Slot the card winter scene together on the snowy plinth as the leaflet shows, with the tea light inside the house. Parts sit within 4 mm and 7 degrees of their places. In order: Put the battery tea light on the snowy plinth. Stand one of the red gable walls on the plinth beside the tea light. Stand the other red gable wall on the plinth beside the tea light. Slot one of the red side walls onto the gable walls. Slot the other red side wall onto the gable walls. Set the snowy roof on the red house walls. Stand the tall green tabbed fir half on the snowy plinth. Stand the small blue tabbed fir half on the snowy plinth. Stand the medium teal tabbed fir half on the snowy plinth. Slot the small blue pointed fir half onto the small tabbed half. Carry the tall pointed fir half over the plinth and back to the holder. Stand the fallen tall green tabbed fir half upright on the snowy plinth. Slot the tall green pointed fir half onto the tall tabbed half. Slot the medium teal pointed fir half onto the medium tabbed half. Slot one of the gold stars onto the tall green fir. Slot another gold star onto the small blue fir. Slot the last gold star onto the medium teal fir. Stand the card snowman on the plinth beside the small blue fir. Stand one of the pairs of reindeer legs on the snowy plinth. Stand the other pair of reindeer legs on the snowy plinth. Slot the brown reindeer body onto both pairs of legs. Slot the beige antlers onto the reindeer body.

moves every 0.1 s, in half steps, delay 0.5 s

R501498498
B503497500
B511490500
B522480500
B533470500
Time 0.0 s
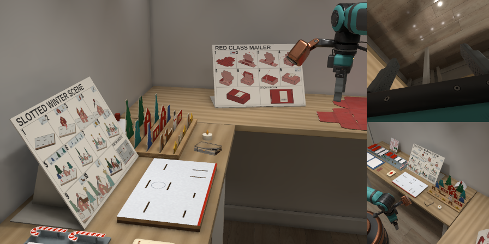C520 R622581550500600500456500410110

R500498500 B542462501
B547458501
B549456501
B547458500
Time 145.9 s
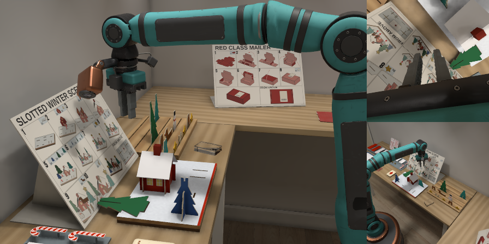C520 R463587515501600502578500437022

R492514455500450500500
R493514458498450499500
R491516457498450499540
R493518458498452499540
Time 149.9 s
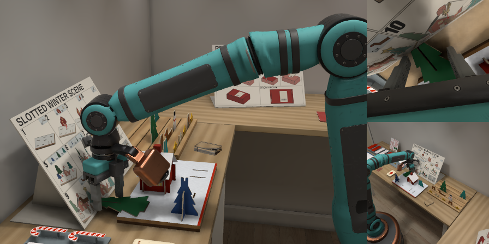C520 R454630474500600500557500582066

R502498501499500502496
hold
hold
R503498499500500500500
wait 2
R502468501
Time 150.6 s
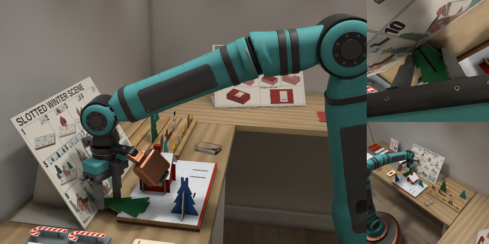C520 R454630474500600500557500582049

R504438502
R506398506500504500500
R512376511500510500500
R524372527500522500500
R539382541500534500500
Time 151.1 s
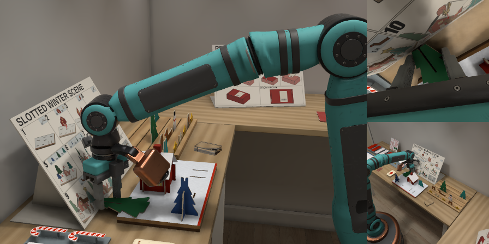C520 R454630474500600500557500582049

R549408553500544500500
R553430558500548500500
R554450561500548500500
R555462559500548500500
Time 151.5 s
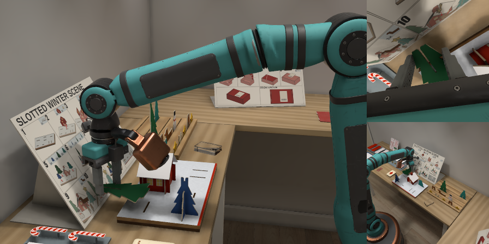C520 R455620475500600500557500582049

R555470559502550501500
R555476559502550501500
R555480559500550500500
R555484559500550500500
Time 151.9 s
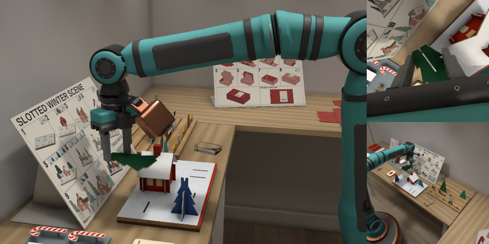C520 R461600482500600500574500567049

R555488559501550498500
R555490559501550498500
R555494559500548500500
R553496558500548500500
